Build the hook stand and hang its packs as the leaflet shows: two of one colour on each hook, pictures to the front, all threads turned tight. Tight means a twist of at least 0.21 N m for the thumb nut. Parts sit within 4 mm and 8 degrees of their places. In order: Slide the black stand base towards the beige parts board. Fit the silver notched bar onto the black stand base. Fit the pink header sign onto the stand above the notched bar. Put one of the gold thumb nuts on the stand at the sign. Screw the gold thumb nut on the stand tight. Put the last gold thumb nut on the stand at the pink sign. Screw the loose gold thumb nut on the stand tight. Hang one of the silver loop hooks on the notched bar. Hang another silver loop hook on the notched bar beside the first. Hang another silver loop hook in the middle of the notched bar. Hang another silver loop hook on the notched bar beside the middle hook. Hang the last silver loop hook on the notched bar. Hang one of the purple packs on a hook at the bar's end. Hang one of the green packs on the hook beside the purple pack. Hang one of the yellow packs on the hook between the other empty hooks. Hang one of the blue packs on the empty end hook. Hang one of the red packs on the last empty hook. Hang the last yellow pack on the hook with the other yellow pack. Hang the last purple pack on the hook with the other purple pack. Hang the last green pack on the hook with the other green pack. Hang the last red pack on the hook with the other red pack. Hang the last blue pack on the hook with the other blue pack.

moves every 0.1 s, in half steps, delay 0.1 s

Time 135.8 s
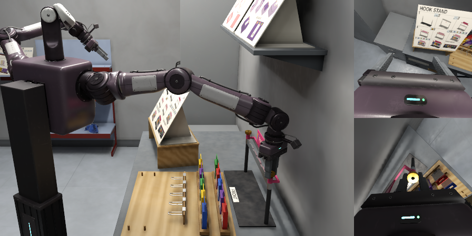C519 R586653526499600500419500441028e504569546 L406580733568572515522500402110e297548679

R496496499500604498500
R494496499500606500500
R494496499500606500500
R494496499500606500500
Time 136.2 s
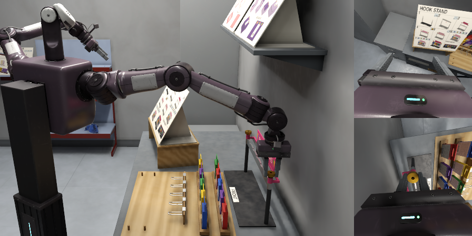C519 R586653526500600500402500518028e503566546 L406580733568572515522500402110e297548679

R494496499500606500500
R494496499500604500500
R494496499500604500500
R494498499500606500500
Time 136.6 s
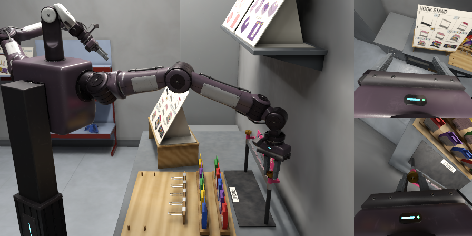C519 R586653526500600500445500584028e504567546 L406580733568572515522500402110e297548679

R494498499500606500500
R494498499500604500500
R494498499500604500500e501506504
R494498499500606500500
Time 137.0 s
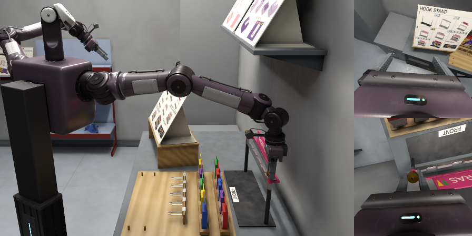C519 R586653526500600500513500599028e504570547 L406580733568572515522500402110e297548679

R494498499500606500500e500500502
R494498499500606500500
R494498501500606500500e501502504
R494498501500606500500
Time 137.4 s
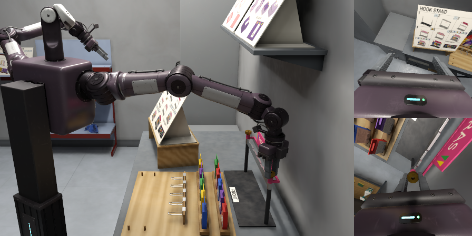C519 R586654526500600500586500551028e504570547 L406580733568572515522500402110e297548679

R494498501500604500500e501502504
R494498501500606500500e500498502
R494498501500606500500
R494498501500606500500e501502504
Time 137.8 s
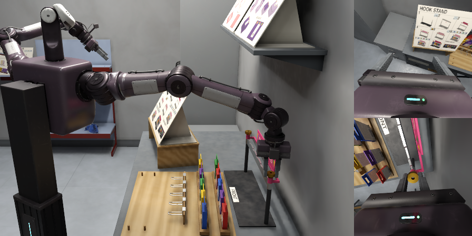C519 R586654526500600500596500472028e504570547 L406580733568572515522500402110e297548679

R494498499500606500500e500500502
R494498501500606500500e500498502
R494498499500606500500
R494498501500598500509e503508503
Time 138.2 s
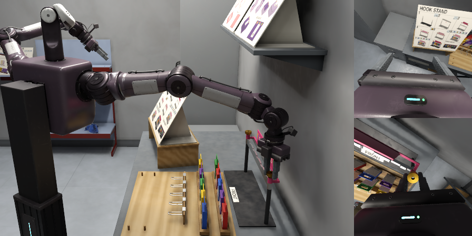C519 R586654526500600500546500411028e504570547 L406580733568572515522500402110e297548679

R494498501500562500500
hold
hold
hold
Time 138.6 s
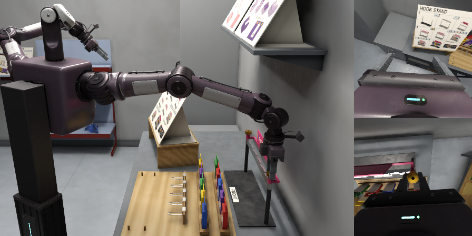C519 R586654526500600499500499400028e504571547 L406580733568572515522500402110e297548679

R496496499
R496496499500492500500
R496496499500456500500
R496496499502416500500
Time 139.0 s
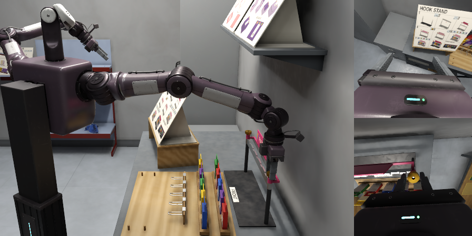C519 R586654526499600500503500400037e504571547 L406580733568572515522500402110e297548679

R496496499502396500500
R496496499500394498500
R496496501500394498500
R496498501500396500500
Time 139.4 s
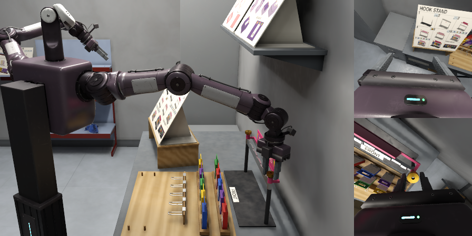C519 R586654526499600500561500420037e504568546 L406580733568572515522500402110e297548679

R496498499500396500500
R496498499500394500500
R496496499500394500500
R496496499500396500500
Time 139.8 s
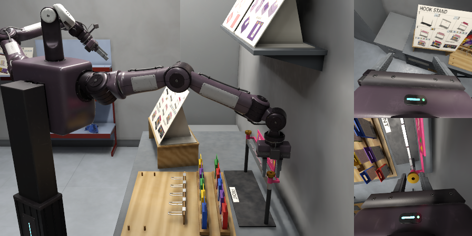C519 R586654526500600500600500499037e503566546 L406580733568572515522500402110e297548679

R496496499500396500500
R494498499502396500500
R494498499502394500500e503522495
R496498499500394500500
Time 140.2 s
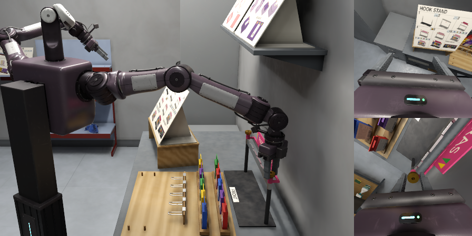C519 R586654526499600500570501572037e504567546 L406580733568572515522500402110e297548679

R496498499500396500500e502512500
R496498501502396500500e500500500
R495496503502396500500e500502500
R494496499500394500500e500502502
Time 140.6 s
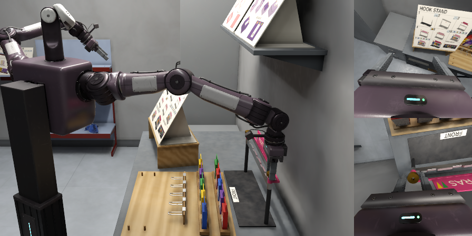C519 R586654526500600500496500600037e504570546 L406580733568572515522500402110e297548679

R496496499500394500500e500500502
R496496501500394500500e500500502
R496498499500394500500e498502498
R496498499500394500500e500506500
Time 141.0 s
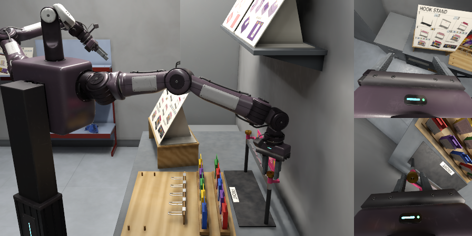C519 R586654526500600500425500566037e504570546 L406580733568572515522500402110e297548679

R496496501502394500500e500502500
R496496499500394500500e498498500
R494496501500394500500e500502502
R494498499500394500500e500504500
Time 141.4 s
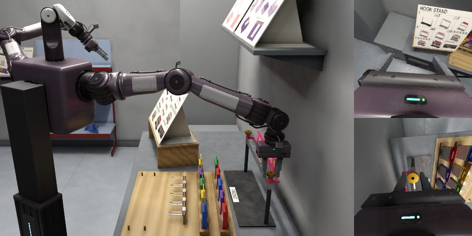C519 R586654526500600500400500491037e504570546 L406580733568572515522500402110e297548679

R496498499500394500500e500504500
R496496499500402500500e500500502
R496496499500440500500
R496496501500480500500
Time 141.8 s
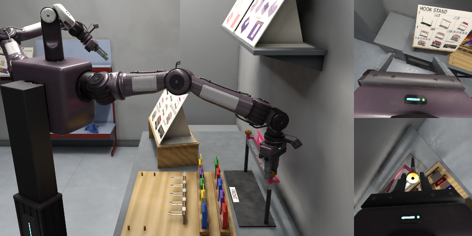C519 R586654526500600500430500429037e504570546 L406580733568572515522500402110e297548679

R494498499500496500500
R494498499500500500489
hold
R496496501
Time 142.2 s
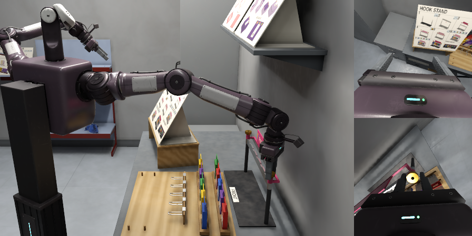C519 R586654526500600500444500417037e504570545 L406580733568572515522500402110e297548679

hold
hold
hold
R496496499500544500500
R496496499500590500500
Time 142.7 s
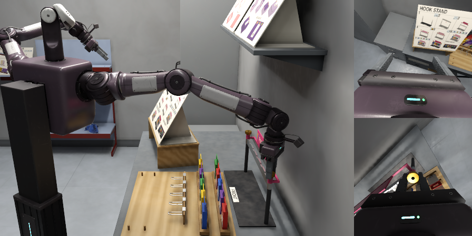C519 R586654526500600500444500417029e504570546 L406580733568572515522500402110e297548679

R496496499500606498500
R496496499500606498500
R494496499500604500500
R494496499500604500500
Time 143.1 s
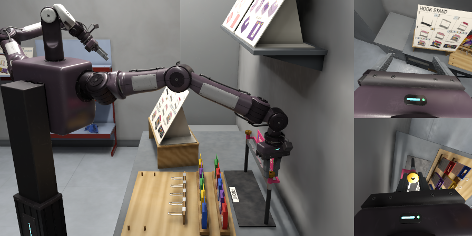C519 R586654526500600500403500478028e503567546 L406580733568572515522500402110e297548679

R494496499500606498500
R494496499500606498500
R494496499500604500500
R494498499500604500500
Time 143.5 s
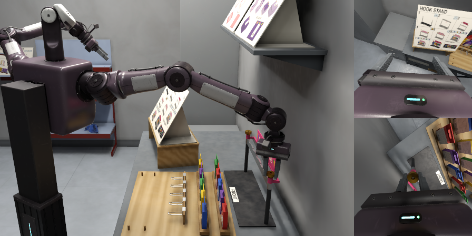C519 R586654526500600500417500555028e503566546 L406580733568572515522500402110e297548679

R494498499500606500500
R494498499500606500500
R494498499500606500500
R494498499500606498500
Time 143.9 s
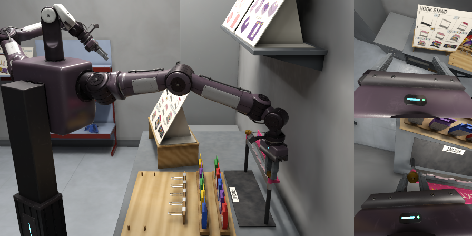C519 R586654526500600500482500598028e504569547 L406580733568572515522500402110e297548679

R494498499500604498500e502504500
R494498499500604500500e500500502
R494498499500604500500
R494498499500606500500e501502504
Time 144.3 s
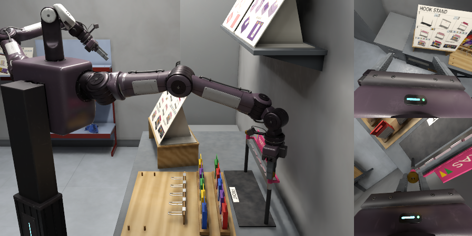C519 R586654526500600500559500581028e504570547 L406580733568572515522500402110e297548679

R494498499500606500500
R494498501500606500500e501500504
R494498499500606500500
R494498499500606500500e500500502
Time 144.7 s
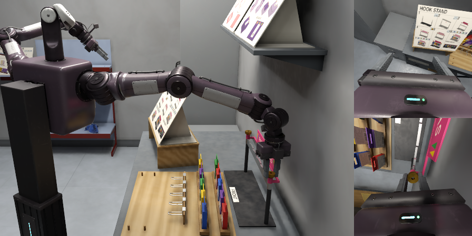C519 R586654526500600500599500512028e504570547 L406580733568572515522500402110e297548679

R494498499500604500500
R494498501500606500500e501502504
R494498499500606500500
R494498499500606500500e500500502
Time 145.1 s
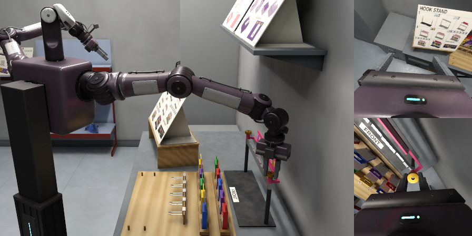C519 R586654526500600500577500437028e504571547 L406580733568572515522500402110e297548679

R494498499500606500500
R494498501500598498509e502502500
R494498499500560500500
R494498499500520500500
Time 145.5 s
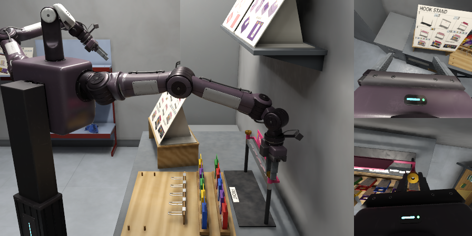C519 R586654526500600499510500400028e504571547 L406580733568572515522500402110e297548679

hold
R496496501502492500500
R496496501500454500500
R496496499500414500500
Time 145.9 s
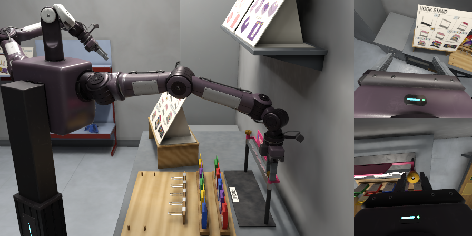C519 R586654526500600500503500400037e504571547 L406580733568572515522500402110e297548679

R496496501500398500500
R496496499500394500500
R496496499500394500500
R496496499502394500500
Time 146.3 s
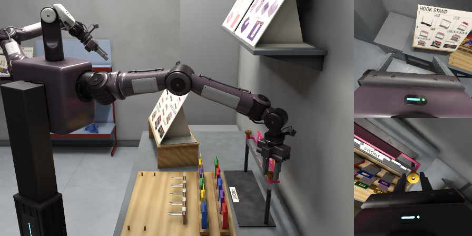C519 R586654526499600500568500427037e504568547 L406580733568572515522500402110e297548679

R496498499502394500500
R494498499500396498500
R494496501500396498500
R496496501500394500500
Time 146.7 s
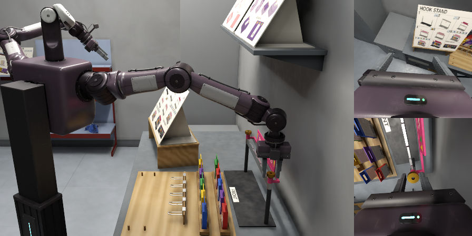C519 R586654526500600500600500499037e503566546 L406580733568572515522500402110e297548679

R496498499500394500500
R496498499500396500500e503524497
R496498499500396500500
R495498497500396500500e501518496
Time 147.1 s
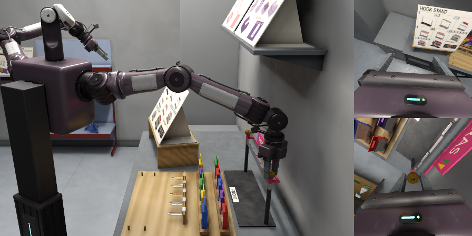C519 R586654526500600500576500565037e504568546 L406580733568572515522500402110e297548679

R496496501502396500500e500504498
R496496501502394500500e500500500
R496496501500394500500e500500502
R496496501500394500500e500502502
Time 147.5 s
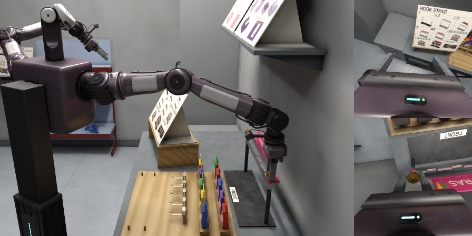C519 R586654526500600500496500600037e504570546 L406580733568572515522500402110e297548679

R496498499500394500500e498502498
R494498499500394500500e500504500
R494496499500394500500e500504500
R496496499500394500500e500504500
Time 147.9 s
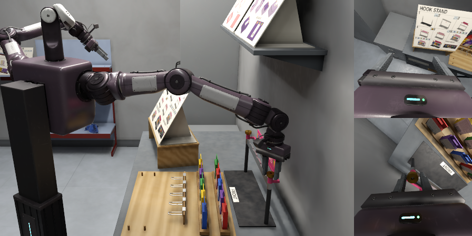C519 R586654526500600500425500566037e504570546 L406580733568572515522500402110e297548679

R496498499500396500500e500504500
R496498499500394500500e500500502
R496496499500394500500e500500502
R496496501500394500500e500502502
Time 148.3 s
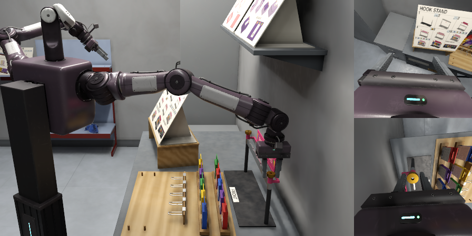C519 R586654525500600500400500491037e504570546 L406580733568572515522500402110e297548679

R494496501500394500500e500502502
R494496501500402500500e502506502
R496498499500440500500
R496498499500480500500
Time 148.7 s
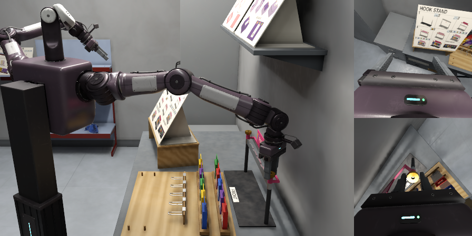C519 R586654526500600500437500423037e504570546 L406580733568572515522500402110e297548679

hold
R496496499500500500463
hold
hold
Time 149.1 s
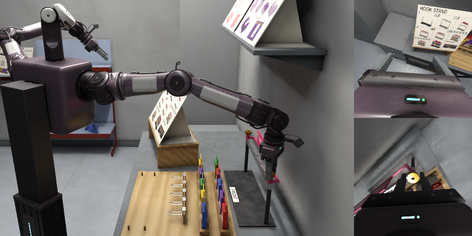C519 R586654526500600500444500417037e504571545 L406580733568572515522500402110e297548679

hold
hold
hold
hold
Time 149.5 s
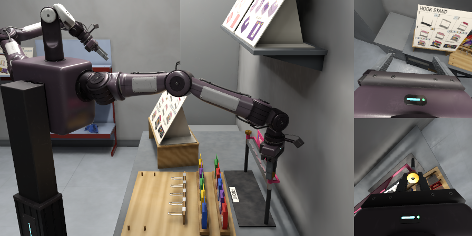C519 R586654526500600500444500417029e504571545 L406580733568572515522500402110e297548679

hold
R494498499500544500500
R494498499500590500500
R494496499500604500500
R494496499500606500500
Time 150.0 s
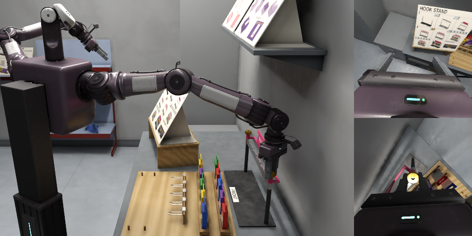C519 R586654526500600500420500440028e504569546 L406580733568572515522500402110e297548679

R494496499500606500500
R494496499500604500500
R494496499500606500500
R494496499500606500500
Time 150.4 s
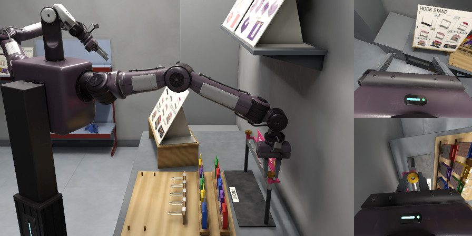C519 R586654526500600500401500516027e503566546 L406580733568572515522500402110e297548679

R494498499500604500500
R494498499500604500500
R494498499500604500500
R494498499500604500500e505522505
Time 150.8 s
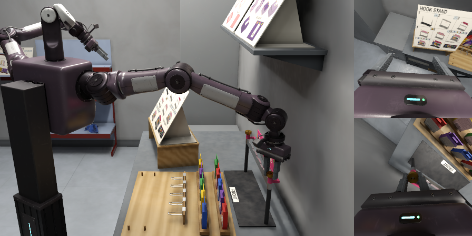C519 R586654526500600500444500583027e504567546 L406580733568572515522500402110e297548679

R494498499500606500500
R494498499500606500500e503514505
R494498499500604500500e501502504
R494498499500604500500
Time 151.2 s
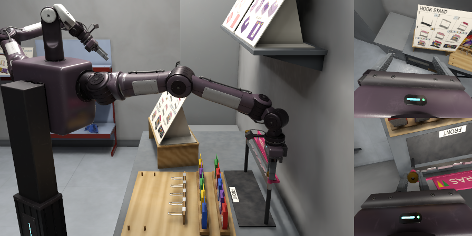C519 R586654526500600500521500598027e504571547 L406580733568572515522500402110e297548679

R494498499500604500500e500500502
R494498499500604500500
R494498499500604500500e501504504
R494498499500606500500e500500502
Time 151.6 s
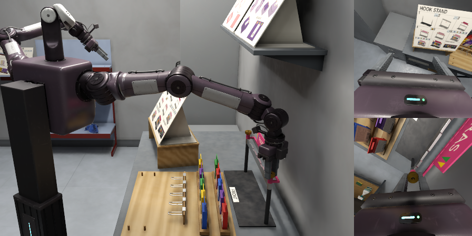C519 R586654526500600500585500553027e504571547 L406581733568572515522500402110e297548679

R494498501500606500500e501500504
R494498501500602500500e501500504
R494498499500588500500
R494498499500574500500e501504504
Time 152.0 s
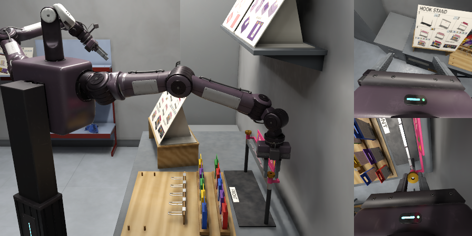C519 R586654526500600500597500477027e504570547 L406580733568572515522500402110e297548679

R494498499500568500500
R494498501500564500500e500498502
R496498499500494500500e502502500
Re501504504
